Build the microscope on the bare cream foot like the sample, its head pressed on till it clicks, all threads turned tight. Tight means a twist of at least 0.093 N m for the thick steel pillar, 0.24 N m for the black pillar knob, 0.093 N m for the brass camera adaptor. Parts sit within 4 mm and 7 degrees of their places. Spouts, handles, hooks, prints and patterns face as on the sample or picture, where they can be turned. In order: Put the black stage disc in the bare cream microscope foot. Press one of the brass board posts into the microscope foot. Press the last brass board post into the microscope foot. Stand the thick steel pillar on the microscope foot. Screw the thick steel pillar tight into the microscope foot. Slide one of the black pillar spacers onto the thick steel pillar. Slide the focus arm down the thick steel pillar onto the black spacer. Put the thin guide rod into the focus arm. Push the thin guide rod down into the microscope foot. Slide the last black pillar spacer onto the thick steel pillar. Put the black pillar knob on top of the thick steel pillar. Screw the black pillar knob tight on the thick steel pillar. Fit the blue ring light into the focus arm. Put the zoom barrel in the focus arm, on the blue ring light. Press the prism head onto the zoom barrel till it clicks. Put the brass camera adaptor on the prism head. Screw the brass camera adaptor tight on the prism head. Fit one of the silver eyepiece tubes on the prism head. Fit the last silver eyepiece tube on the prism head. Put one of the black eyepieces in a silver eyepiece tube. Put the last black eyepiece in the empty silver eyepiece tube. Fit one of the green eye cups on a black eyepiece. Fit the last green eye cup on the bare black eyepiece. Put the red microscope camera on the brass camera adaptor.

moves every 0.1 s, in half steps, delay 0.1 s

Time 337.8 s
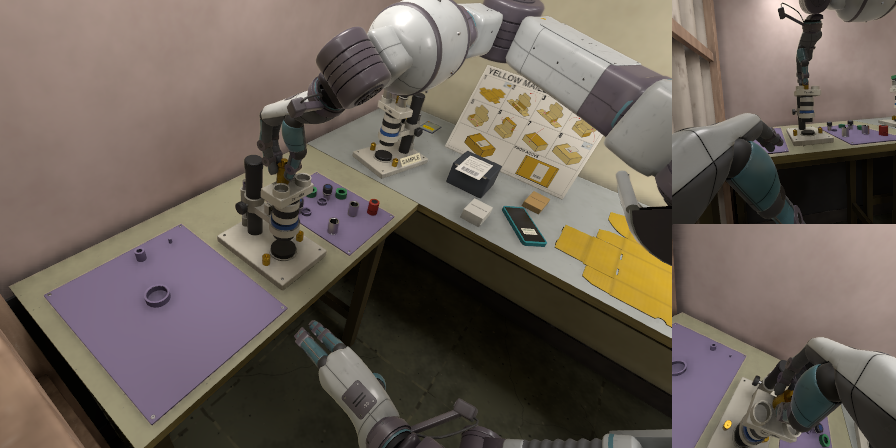C541 R487602406499600499431500573015t518540653i534571653m508582655e590540466 L521651339494573568578545457119t521514652i530370654m506370654e624658216

R500484500t501491500i500512501m500507499
R500470500t502489500i500516501
R502462499500498500500t502493500i499515500m501504499
R502460499t502497500i500505500m501500500
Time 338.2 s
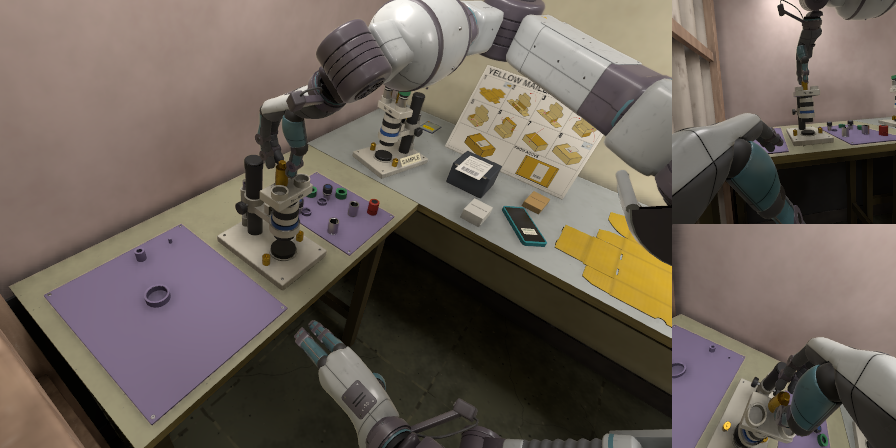C541 R487598406499600499432500573034t520531653i534584654m508589654e591538466 L521651339494573568578545457119t521514652i530370654m506370654e624658216

R500464500i500499500m501498500e504480501
R498474501i500497501m500497500e502482499
R500486500499498498500
R500494500
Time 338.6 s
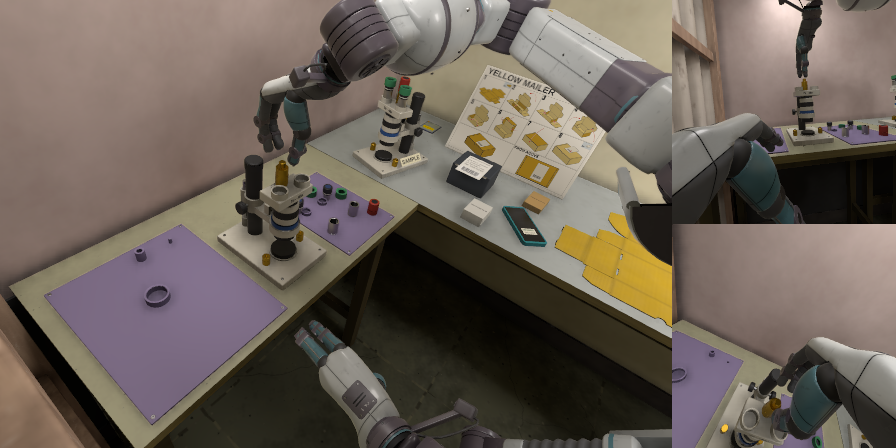C541 R487591406500600499431500572035t521530653i534586655m509586654e591535466 L521651338494573568578545457119t521514652i530370654m506370654e624658216

R500498500500500500500
R500500500
hold
R501498502t500497500i500502500m500503500
R506492504500498500500t500496500i500504500m500504500
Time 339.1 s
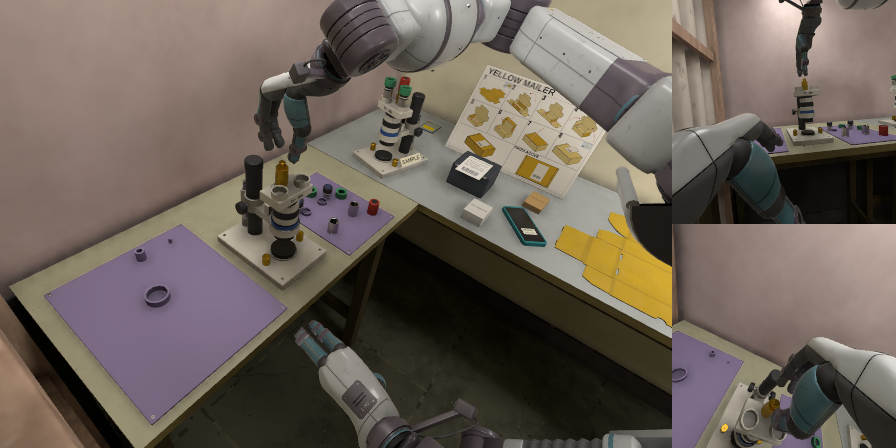C541 R487591406500600499431500572035t521530653i534586655m509586654e591535466 L521651339494573568578545457119t521514652i530370654m506370654e624658216

R514486510
R529498522500494500500
R544520533500490500500
R556544544500484500500e586528527
